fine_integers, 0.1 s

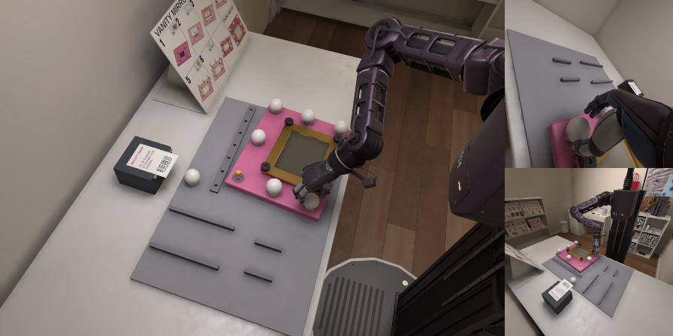R 363 -38 79, 0 0 -100, 85 53 0, 46, tips 13 9 104, 20 68 105, 6 68 105, -8 35 49, -18 34 44. Base. Camera 374 517 943, 15 -55 -82, -95 -32 4
36285,-3764,7895,15171,27481,-54,4640,1297,897,10438,1973,6774,10545,572,6819,10532,-807,3476,4878,-1815,3401,4415,0,0,0

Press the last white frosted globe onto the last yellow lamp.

39088,-3617,10341,15617,27151,-111,5582,1296,505,10432,1972,7332,10532,572,7288,10526,-808,3371,5266,-1805,3304,4669,10,-6,2
